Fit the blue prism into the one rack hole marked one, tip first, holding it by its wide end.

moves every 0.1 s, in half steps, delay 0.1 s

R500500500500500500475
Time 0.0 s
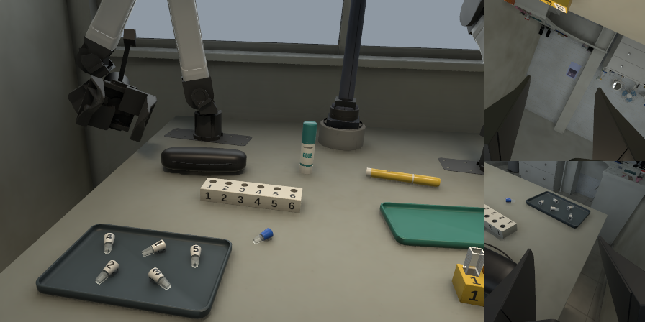C522 R450543406528522407412468466075 L605542343462523410592518466075

R505500496502498504500
R513502489504496512500
R523502481508492521500
R533504473510488530500
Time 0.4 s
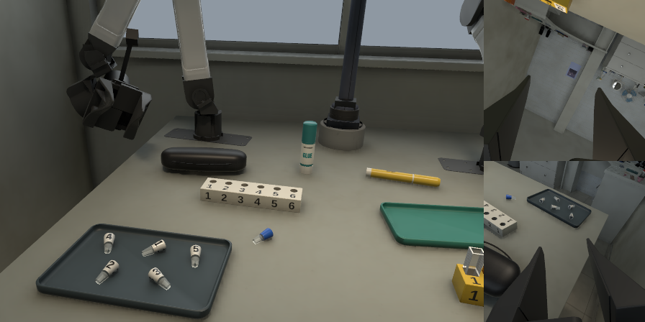C522 R452543405529526408414464463050 L605542343462523410592518466075

R536504468513486536500
R540504466515486537500
R541504464515488537500
R542506465513488536500
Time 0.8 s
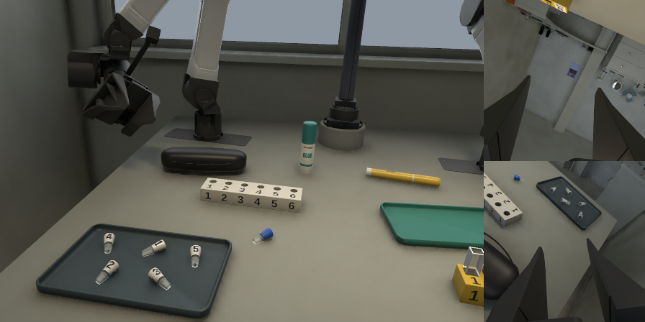C522 R459544399530541414429449451050 L605542343462523410592518466075

R541508467513486536500
R541508467513486536500
R540508466514486534500
R540508466515488537500
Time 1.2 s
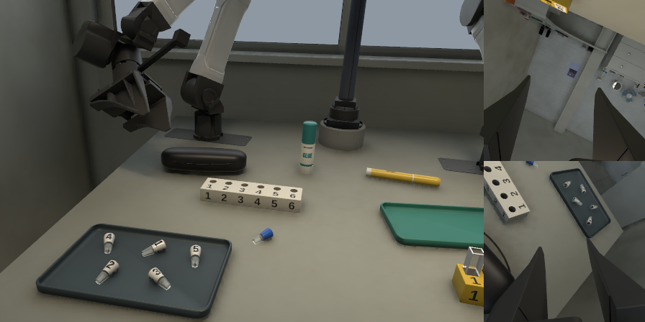C522 R468545392526555421449438440050 L605542343462523410592518466075

R537510466515488537500
R536508464514486539500
R535506463512486538500
R535504463512486538500
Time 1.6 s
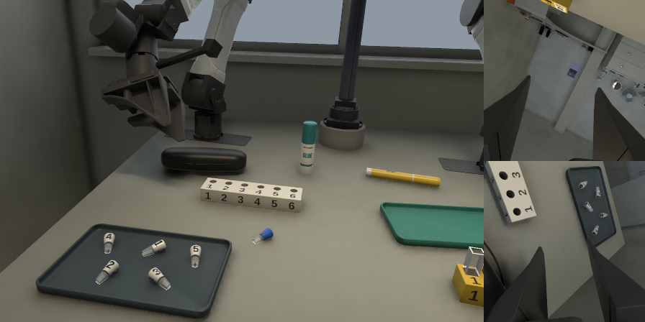C522 R476548386518569430472435429050 L605542343462523410592518466075

R536506464512486538500
R537508466514486539500
R539510467514486539500
R537510466515486537500
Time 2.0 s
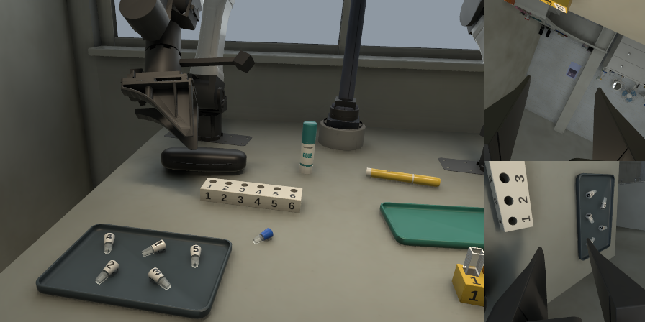C522 R483549379505578437497437422050 L605542343462523410592518466075

R535510465515486537500
R537510466515486537500
R539512467515484537500
R540512466515484537500
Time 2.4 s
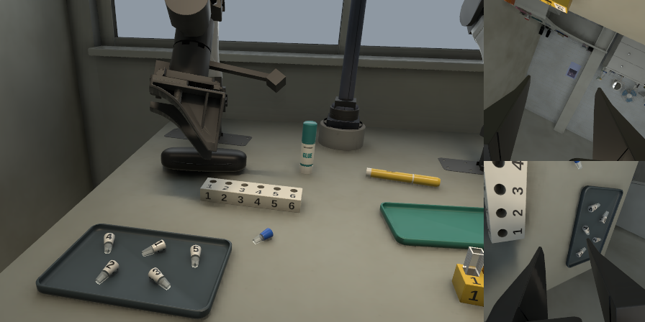C522 R490551372490583445519447417050 L605542343462523410592518466075

R540512466514484539500
R539514467514484539500
R540516468515484537500
R539518467515486537500
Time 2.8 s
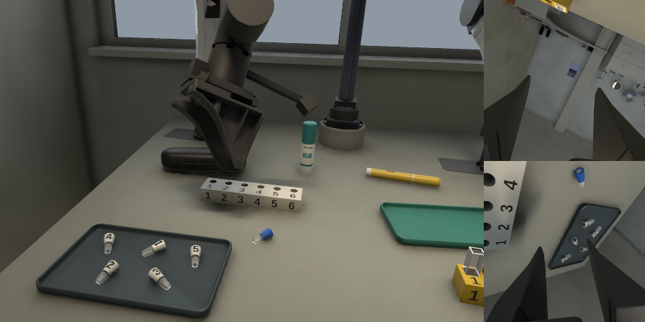C522 R496553366476583450537460416050 L605542343462523410592518466075

R538518469515486537500
R536520468515484537500
R535522470515484537500
R531524472515486537500
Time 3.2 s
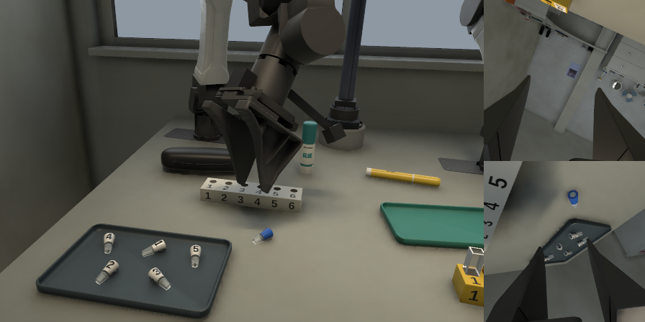C522 R504557360460580455553480418050 L605542343462523410592518466075

R527524479512488531500
R518520485508490521500
R510512492506494513500
hold
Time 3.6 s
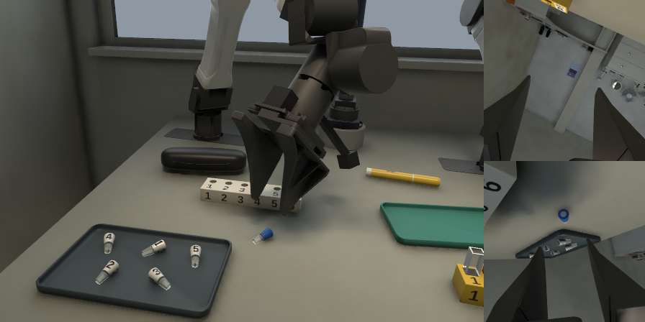C522 R509561355448573457563499422050 L605542343462523410592518466075

hold
hold
R501508498500500500484
R501514498500502500500
R503526499499504502500
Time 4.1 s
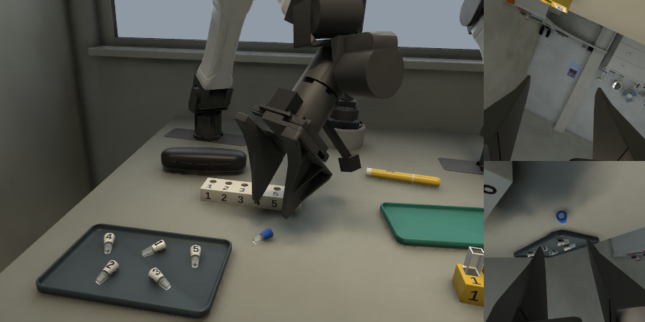C522 R509561355447573457563500422046 L605542343462523410592518466075

R500534500499506502500
R500538500498506499500
R500534500498504499500
R500526500
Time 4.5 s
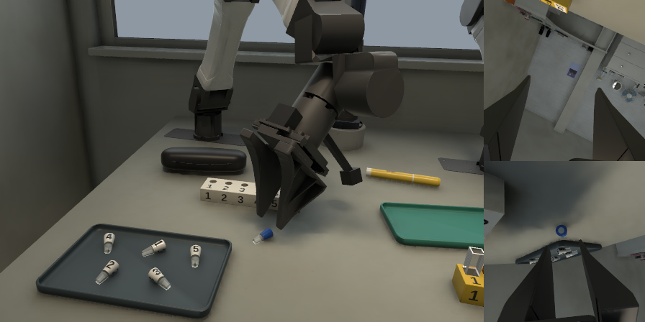C522 R509567354446573458560499420034 L605542343462523410592518466075

R498518499
hold
hold
hold
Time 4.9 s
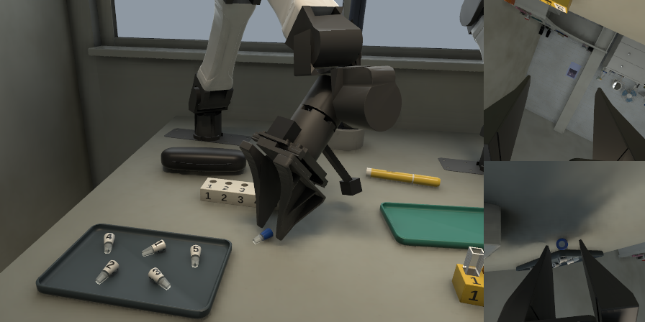C522 R510570354446572458559498420034 L605542343462523410592518466075

R498510503501502503490
R497516505502502504466
hold
hold
hold
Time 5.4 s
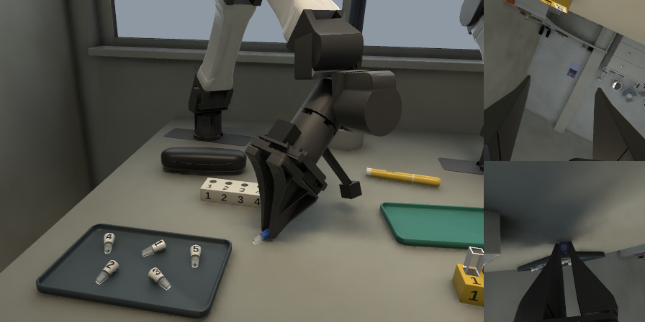C522 R509571354445572458559498419012 L605542343462523410592518466075

R500506504
R500488504
R498466503
R499446502
R501436498
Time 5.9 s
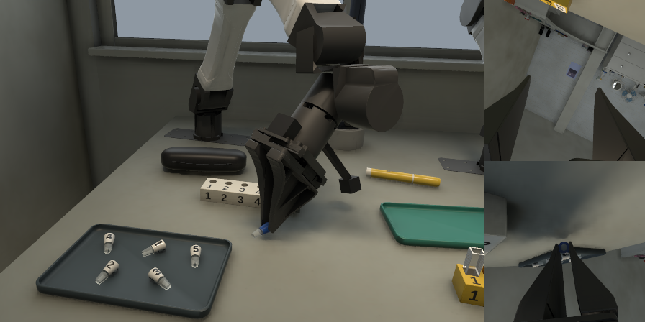C522 R509567355444572460559500419012 L605542343462523410592518466075

R502450497
hold
hold
hold
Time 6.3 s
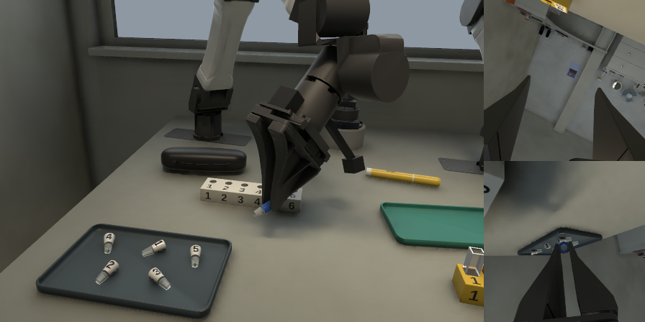C522 R509560355444572459559500419012 L605542343462523410592518466075

R498490503500502493500
R496484510502504485500
R492480516508508475500
R485480524511512467500
R483480527513512463500
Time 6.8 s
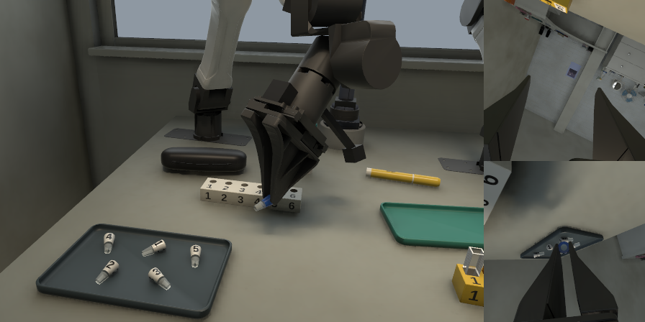C522 R508558356450578462557497418012 L605542343462523410592518466075

R486480531512512461500
R486484531512512461500
R482488533511512462500
R482488533511512462500
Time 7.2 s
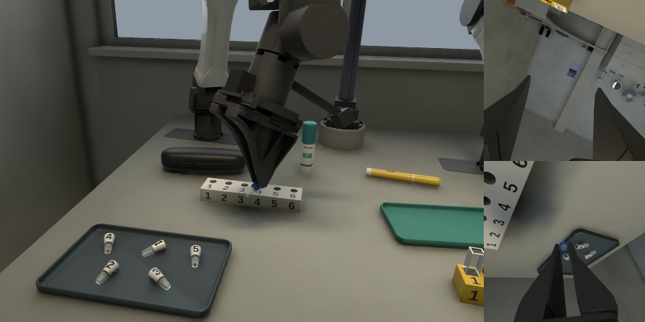C522 R505555362469591473547491412012 L605542343462523410592518466075

R482486533514512462500
R482486533514512462500
R482490533511512462500
R482492533511512462500
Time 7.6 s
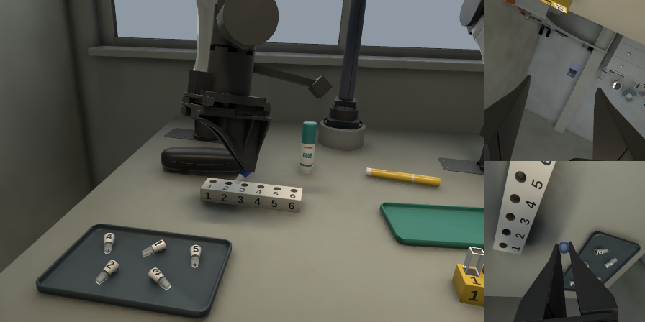C522 R502553368492598484537488408012 L605542343462523410592518466075

R482492533512512461500
R481494531512512461500
R480496532513512463500
R481496531513512463500
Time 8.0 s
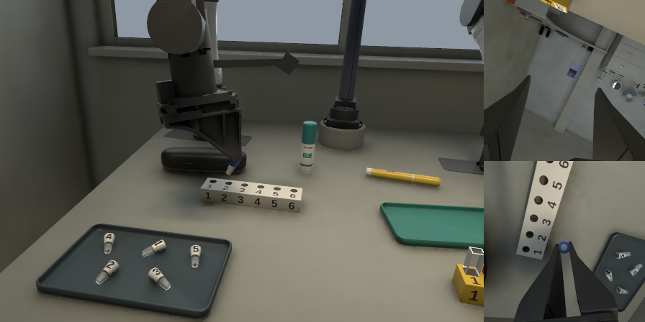C522 R498552374517598492526488404012 L605542343462523410592518466075

R483494532511512462500
R483498532512514461500
R483504532514512462500
R484508530514512462500
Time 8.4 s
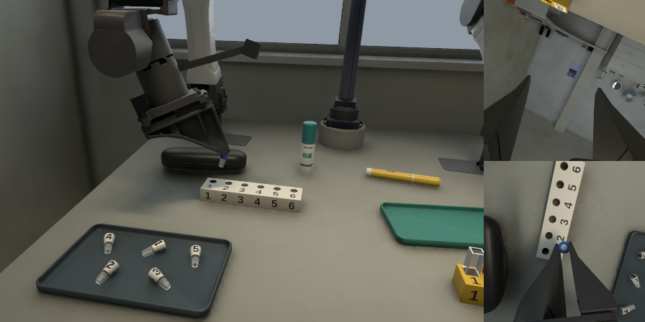C522 R494552380540591498514491401012 L605542343462523410592518466075

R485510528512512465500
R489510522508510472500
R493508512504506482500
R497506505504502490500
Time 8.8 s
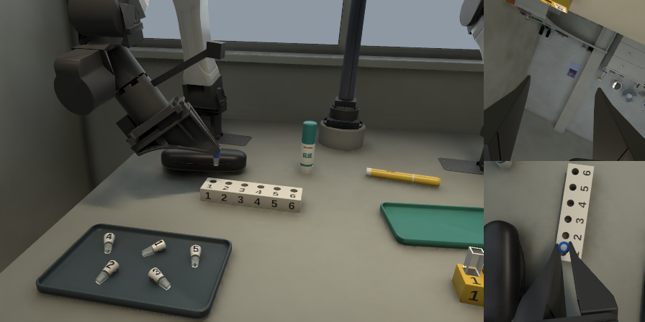C522 R491553385558581501506496400012 L605542343462523410592518466075

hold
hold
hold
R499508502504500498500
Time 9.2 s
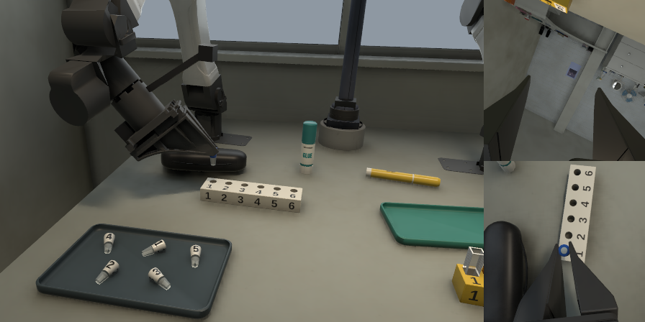C522 R491554386563578501504498400012 L605542343462523410592518466075

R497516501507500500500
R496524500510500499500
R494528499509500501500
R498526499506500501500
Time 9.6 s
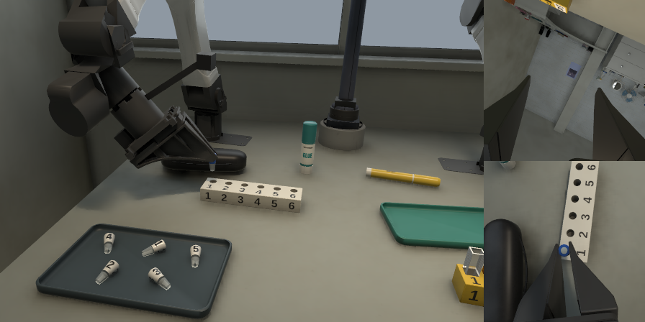C522 R490557386563577505505503400012 L605542343462523410592518466075

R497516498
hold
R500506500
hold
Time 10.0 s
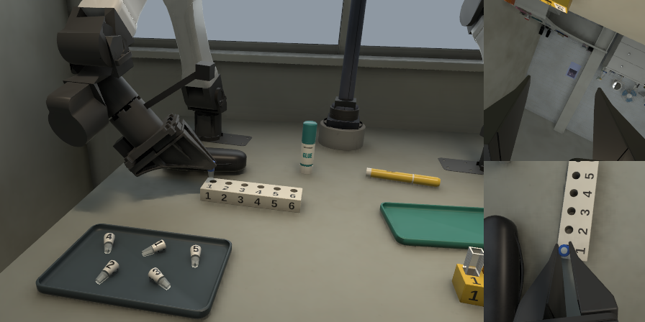C522 R490560386563578506504504400012 L605542343462523410592518466075

R499504502
hold
R503508502
R505512503503500499500
R503510502
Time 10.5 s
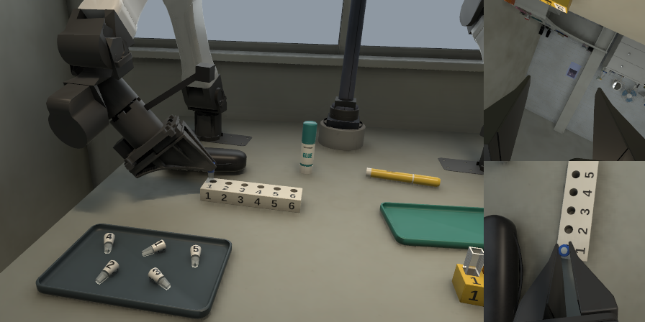C522 R490561386563578506504504400012 L605542343462523410592518466075

hold
hold
hold
R506504501503500502500
R506506501505500503500
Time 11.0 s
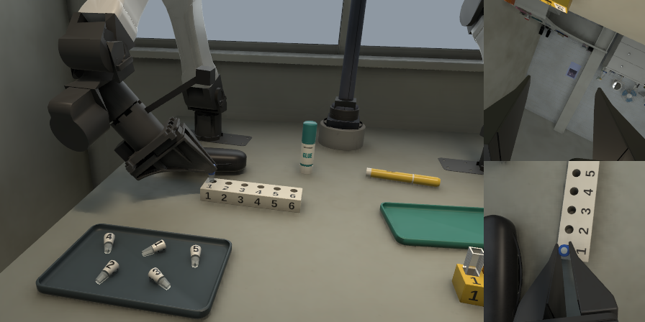C522 R491561386563578506504505400012 L605542343462523410592518466075

R506508501
R502510501
R502516501
R501522503
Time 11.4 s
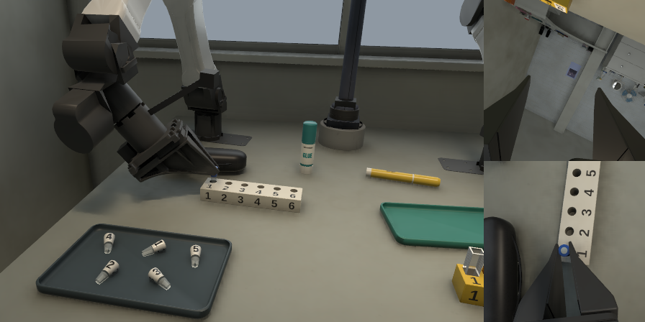C522 R491563386562578508504507400012 L605542343462523410592518466075

R501524503502500501500
R503520502
R502512501
hold
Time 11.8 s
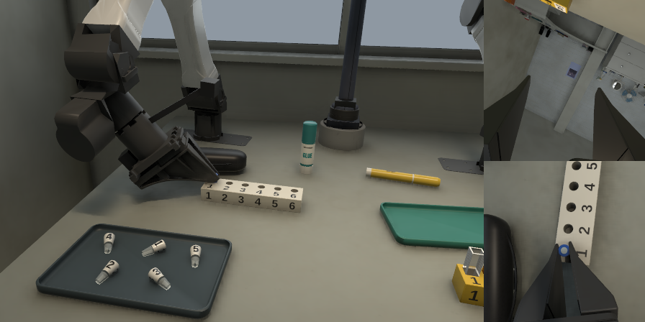C522 R491565386562578508504507400012 L605542343462523410592518466075

R501512503
hold
hold
R502516501
R500520500
R499520502
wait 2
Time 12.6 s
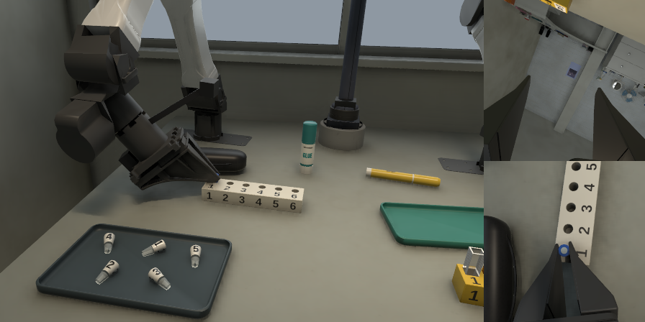C522 R492565386563578507503506400012 L605542343462523410592518466075

R499510502
R499504502502498504512
R497502501
hold
hold
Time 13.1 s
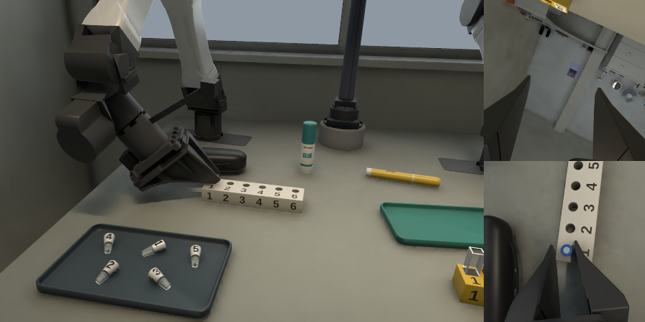C522 R492565386562578508504508400024 L605542343462523410592518466075

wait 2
R498488499499498502521
R494470499
R487446499
R478432498499500502500
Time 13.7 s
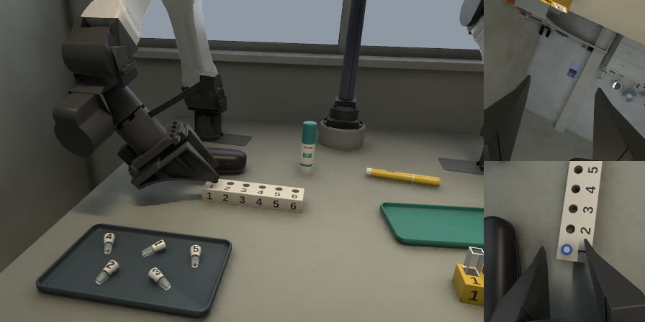C522 R491562386562578509504507400045 L605542343462523410592518466075

R467428496
R464434497
R472450497
R482466498
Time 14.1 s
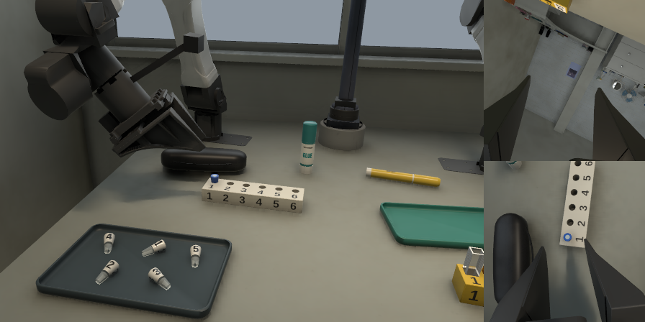C522 R485549385561578508504507400045 L605542343462523410592518466075

R491482499
hold
R497498501
hold
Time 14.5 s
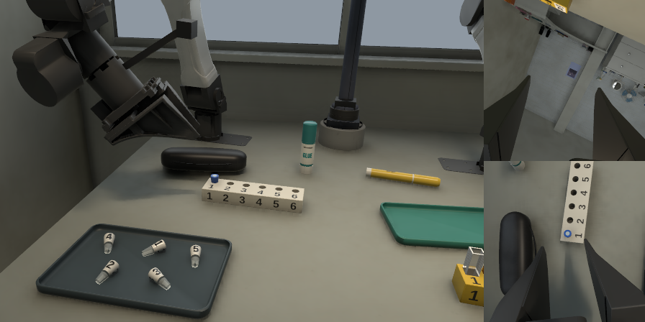C522 R484546385561578508504507400045 L605542343462523410592518466075

hold
hold
hold
hold
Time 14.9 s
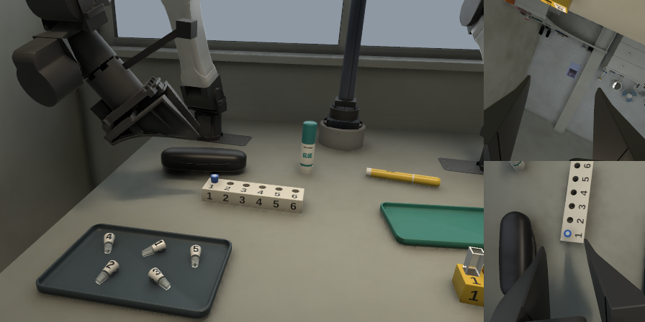C522 R484546385561578508504507400045 L605542343462523410592518466075

hold
hold
hold
hold
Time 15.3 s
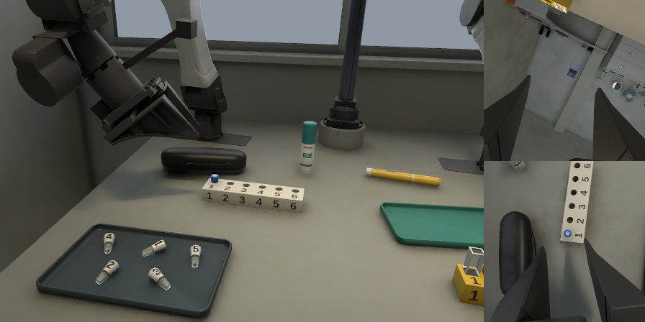C522 R484546385561578508504507400045 L605542343462523410592518466075

done
